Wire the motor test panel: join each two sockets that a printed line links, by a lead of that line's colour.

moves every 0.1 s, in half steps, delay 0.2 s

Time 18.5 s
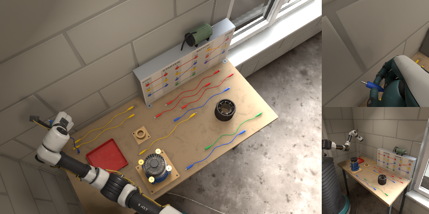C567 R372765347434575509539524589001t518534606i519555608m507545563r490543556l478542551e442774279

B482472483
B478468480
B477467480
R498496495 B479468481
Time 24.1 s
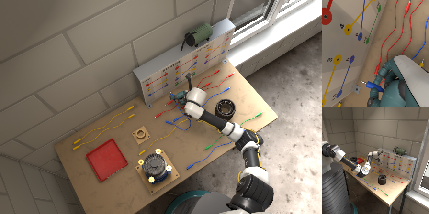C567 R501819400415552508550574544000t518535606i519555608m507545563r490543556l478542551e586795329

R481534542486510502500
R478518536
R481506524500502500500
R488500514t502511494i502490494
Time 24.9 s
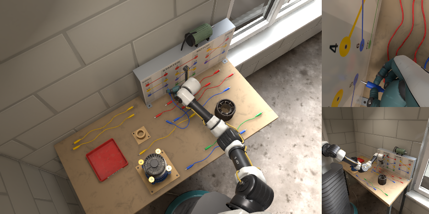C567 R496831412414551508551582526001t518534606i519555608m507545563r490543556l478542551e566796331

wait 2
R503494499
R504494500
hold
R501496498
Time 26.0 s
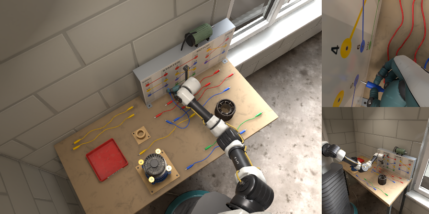C567 R496831413414551509551582526001t518534606i519555608m507545563r490543556l478542551e566796331

R495496502
R496494504
R495496506
R495494506
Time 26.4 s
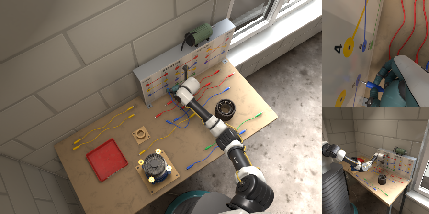C567 R495831414414550509551582527001t518534606i519555608m507545563r490543556l478542551e565796331

R498494504
R504492502
R505490503i501494497
R505490503t501507497i502492496
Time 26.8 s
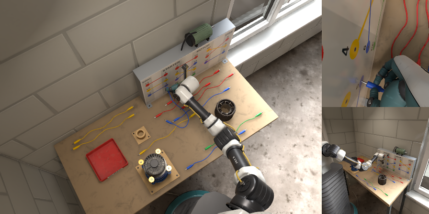C567 R495831415414551509551582527001t518535606i519555608m507545563r490543556l478542551e563795332

R505490503t501508496i502491495
R505490503t501510495i502490494
Ri501489493
Rt501512494i500488492
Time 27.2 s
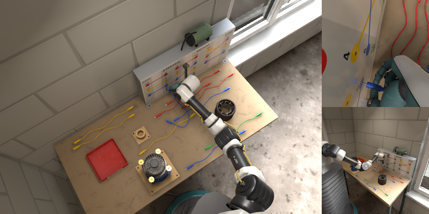C567 R496830416414551509551582527001t518535606i520555608m507545563r490543556l478542551e563794332

Rt501513494i498487492
hold
hold
hold
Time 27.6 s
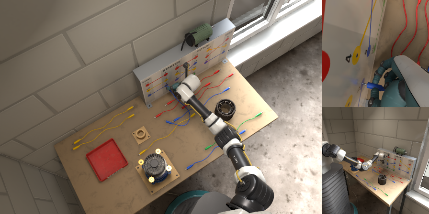C567 R496829416414551509551582527000t517535606i521556609m507545563r490543556l478542551e563794333

hold
R498494499498504499500t502515492i501483489m500500501
R495494502498508499500t504523484i503476481r500500501l500500501
R492494507498506499500t506527480i505473476
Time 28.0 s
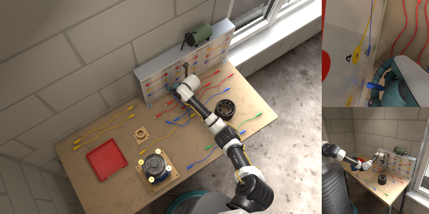C567 R496829416414551509551582527000t517536606i521556609m507545563r490543556l478542551e563794333

R490496511
R489496512t506528480r500500499l501500499
R491494513m500500499
R490494515
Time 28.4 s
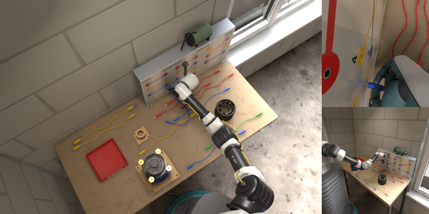C567 R495829418415551511552582524000t515536606i518556609m507545563r490543557l478542552e560793333

R491494513
R493494510
hold
R496498504
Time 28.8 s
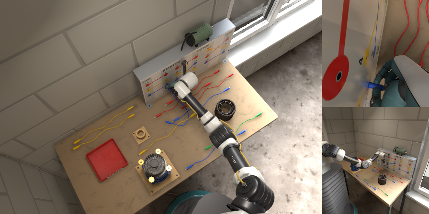C567 R494829419415551511552582524000t514538606i518557609m507545563r490543556l478542551e557791334

R498498499
R498500499
Ri507471475
hold
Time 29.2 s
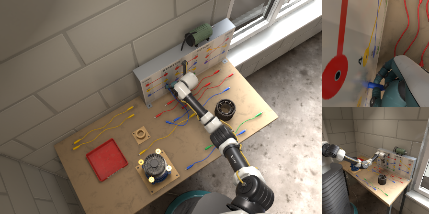C567 R494829419415551511552582524000t514537606i518557609m507545563r490543556l478542551e557791334

hold
Rt507524482i507473478m500500501r500500501l500500501
R498500499t505512494i503486489m500499505r500500503l500500503
Rt503498500i500502497m500501507r500498508l501498506
R498498499t503491501i499509498m500499509r500499506l501498507
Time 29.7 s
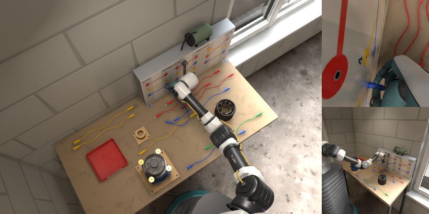C567 R494829419415551511552582524000t514537606i518557609m507545563r490543556l478542551e558792334

Rt502490501i498510499m500499507r500499503
Rr500500502l500499503
Rt500498500i500502500r500500503
Ri500499501m499500502r500500503
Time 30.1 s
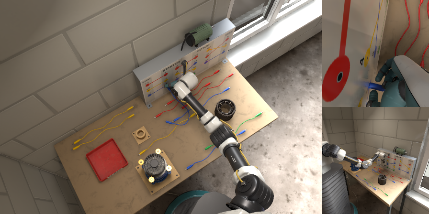C567 R494829420415551511552582524011t517528607i517566607m507543572r490541563l479540558e558791334

R500498496r500499503
R501498494t500501500i500499500r500499503
hold
R501498494m500501501r500500501
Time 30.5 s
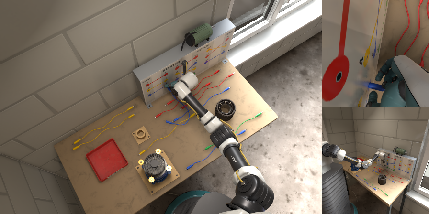C567 R494829419415551511552582524012t517528607i517566608m506543574r490540566l479539560e558791334

hold
hold
Rr500500499
hold
R502496496m501500501r500501499
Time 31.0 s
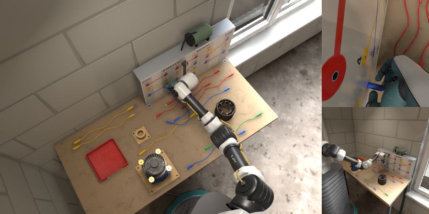C567 R494829419415551511552582524011t518529607i517566608m506544574r490540568l479539560e558792334

R505494494
R512490490
R526484484
R538478479m499500499
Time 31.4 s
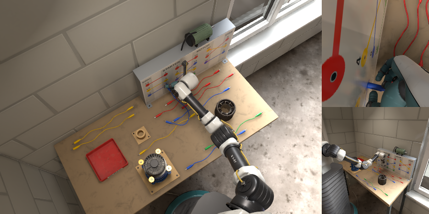C567 R494829419415551511552582524011t517529607i517566608m507544575r490540566l479539560e559792334

R547474468
R549468460501496498500
R547464447504492496500
R539462439508488493500
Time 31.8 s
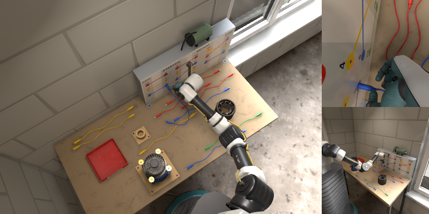C567 R501826415415551512552582524011t517529607i517566608m506544574r490541566l479539560e571793333

R525464432513480488500
R512468432517472484500
R497480440522466482500
R488488449527462482500
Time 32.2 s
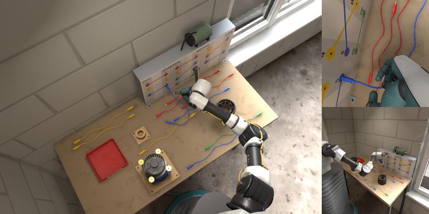C567 R510819403417555508555577533011t517529607i517566608m506544574r490541566l479539560e591788333

R485496454528460480500
R484502456530458479500
R486510457530458479500
R489514459533460479500
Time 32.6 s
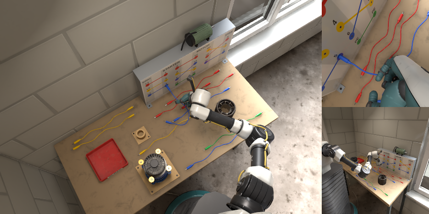C567 R509817392424565498552562559011t517529607i517566608m506544574r490541566l479539560e596789331

R489516459533460479500
R490522462531460478500
R488530462530460477500
R487542464530460475500
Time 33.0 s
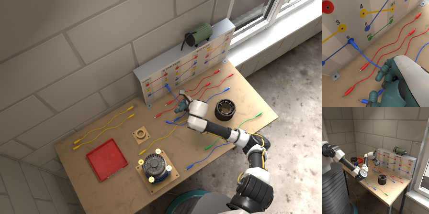C567 R507821384436577494539538584011t517529607i517566608m506544574r490541566l479539560e594798323

R484554465529460474500
R484560470527462473500
R485560477522468478500
R484562483518474482500
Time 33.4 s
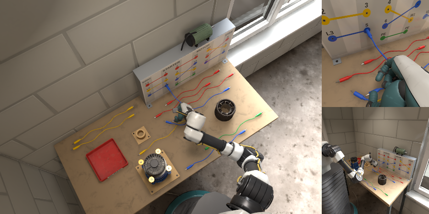C567 R505830377452588495517514598011t517529607i517566608m506544574r490541566l479539560e588810310

R485556495510484489500
R487548500505490494500
R491530504
R495518502
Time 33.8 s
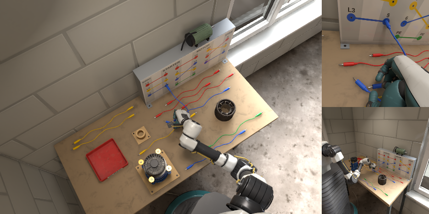C567 R503843373465594499499501600011t517529607i517566608m506544574r490541566l479539560e581817299

R496506500
hold
hold
hold
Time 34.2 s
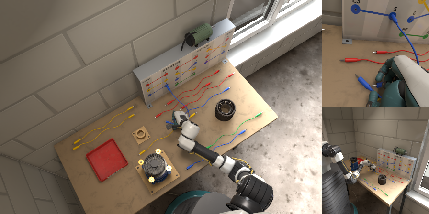C567 R502848374466594499497500600011t517529607i517566608m506544574r490541566l479539560e579818298

R501496498500498500500
R498498499
R495500502
R487504503
R482512504501500498500
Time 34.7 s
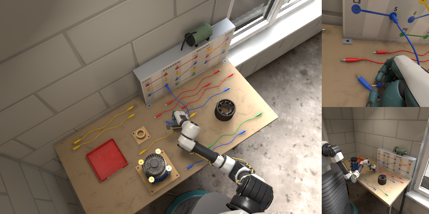C567 R502848374466594499496500600011t517529607i517566608m506544574r490541566l479539560e579818298

R478520504
R478522504
R484522505
R490518502
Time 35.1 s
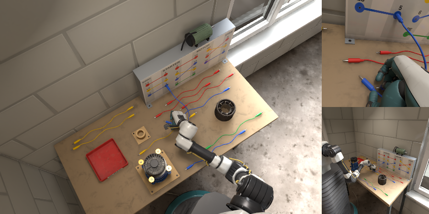C567 R498851375466594499496500600011t517529607i517566608m506544574r490541566l479539560e575818297

R496512500
R499504497
hold
hold
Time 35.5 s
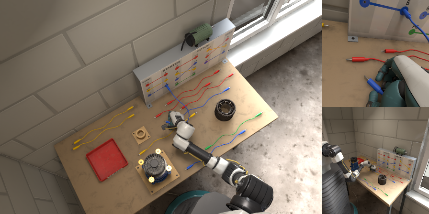C567 R496855376466594499496500600011t517529607i517566608m506544574r490541566l479539560e571819296

Rr500499500
hold
Rt500505500i501495500
hold
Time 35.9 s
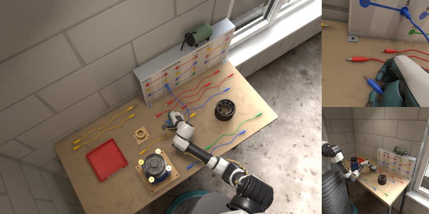C567 R496855376467594499496499600011t517529607i517566608m506544574r490540566l479539560e571819296

Ri500495500
Ri500495500
Rt500501500i500495500
Rt500499500i500499500
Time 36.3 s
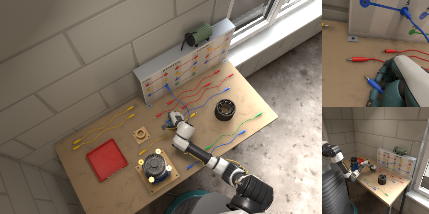C567 R496855376467594499496499600004t518533607i518561608m506544574r490540566l479539560e571819296

Rt500502498i501497498m500500499r500501499l500500499
Rt501507496i502493495m500500497r500500497l501500497
Rt501510495i502490494
Rm500500497r500500497l501501497
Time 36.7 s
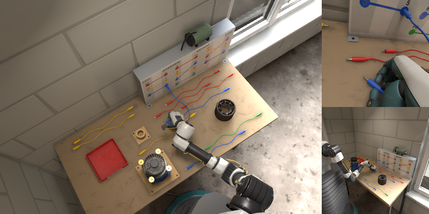C567 R496855376467594499496499600003t518533606i518559608m506543574r490540566l479539559e571819296

R501496498t501510496i501490496m500500497r500500497
R499486497498502499500m500500497r500500497l500500498
R496470500496506503500t501508497i501492497m500500497r500500497l500500498
R488454501492512507500t501505498i501495498m500500497l500500498
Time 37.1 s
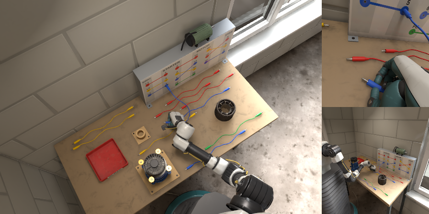C567 R496855376467594499496500600000t517535605i519556607m506544570r490540562l479540556e571819296

R479446501486520515500t502504498i501496498m500500497r500501497l500501498
R470442503478530521500m500500497l500501498
R462442503471536526500
R460444504470540528500m500501498r499501499l500501499
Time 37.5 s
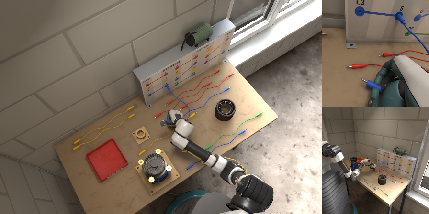C567 R494848376462592496504506600000t517535606i519556608m506544566r490540558l479540553e569818299

R462450505470542529500
R467456508469542527500
R473464513467542526500r500502499
R481474520469542527500
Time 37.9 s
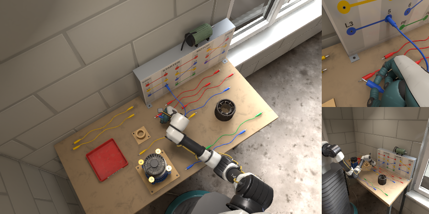C567 R485837377443582492528528592001t518535606i519556608m506544563r490541557l478541551e561815304

R487480522469542527500
R492484525467542526500
R491486527467542526500
R490488529470540525500
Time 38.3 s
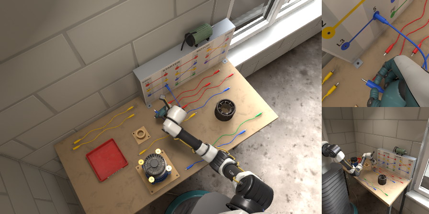C567 R480831382427568494545554571001t518535606i519556608m506545563r490543556l478542551e558812310

R487492531475534523500
R486496538480526517500
R483502538487516513500
R480506539494506508500
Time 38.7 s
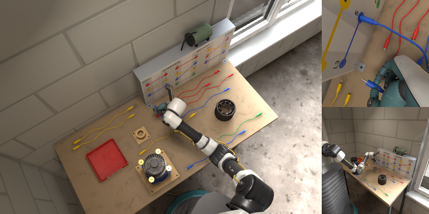C567 R478829388416553503549575544001t518535606i519556608m506545563r490543556l478542551e557808316

R483508534497502505500
R487504522
R493502510
hold
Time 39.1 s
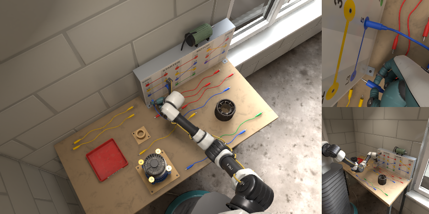C567 R474830397412548505547581535001t518535606i519556608m506545563r490543556l478542551e552803321

hold
hold
R498494499503498504500
R496494500506498505500
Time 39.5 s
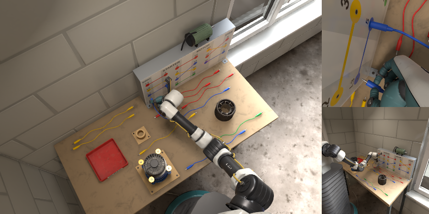C567 R473831398412548506546582535001t518535606i519556608m506545563r490543556l478542551e550803321

R495494502
R496496503
R496494504
R496496504
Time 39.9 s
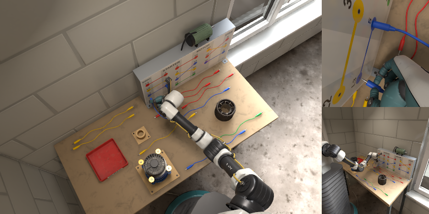C567 R472831399411545506544582537001t518535606i519556608m506545563r490543556l478542551e551803321

R497494505
R503492504
R505490503
R506490501t501505498i501495496
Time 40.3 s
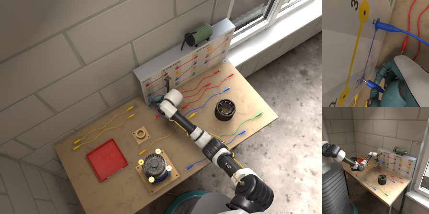C567 R471831400411545506544582537001t518535606i519556608m506545563r490543556l478542551e549802322

R505490503t501506498i501493496
R507492504t501507497i501492495
Rt501503499i501496497m500501500l500500499
Rt501504498i501494496
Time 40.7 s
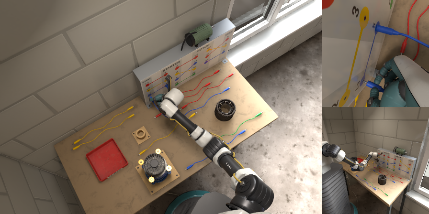C567 R472830401411545506544582537000t518535606i519556608m506545563r490543556l478542551e550801322

Rt501506498i501493496
Rt501503499i501495497
hold
R499494497t501507497i502492495m500499501r500500501l501500501
R497494501498502499500t501511494i502488492
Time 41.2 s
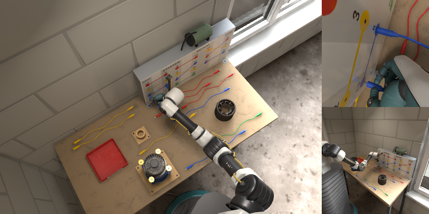C567 R473829402411545506544582537001t518535606i519557608m506545563r490543556l478542550e550801323

R495494506496502498500t501512494
R490492511t502514493i501484489r500500499
R489488512t502518489i497481487m500501499
R487488512t504521487i500479485
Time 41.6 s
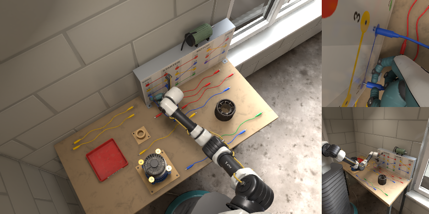C567 R472830403412547506546582535000t517536605i525557608m506544564r490543557l478542551e549800323

R488490510t504523484i503477483
R490492511t505526481i505475480
R493492510t505526480i506474478
hold
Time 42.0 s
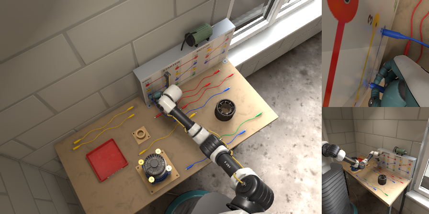C567 R471829405412547506546582535000t516536606i518557608m506545563r490543556l478541551e546798325

R496494503t505526481
R500496496
R502498492
hold
